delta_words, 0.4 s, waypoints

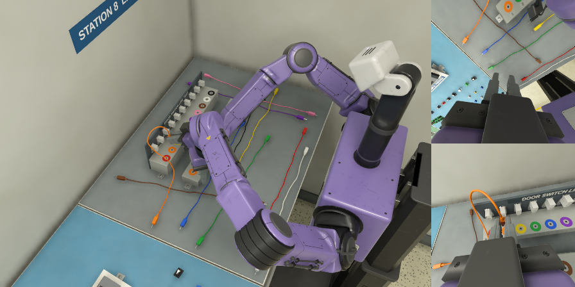R -151 1018 886, -75 56 35, 42 0 91, 11. L -21 917 649, 0 100 0, 96 0 27, 21. Base. Camera 1149, 0 76 65, 100 0 0

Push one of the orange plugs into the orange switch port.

R down 12 away 1 tipaway 0 close 11 L right 0 tipaway 0 B500500500
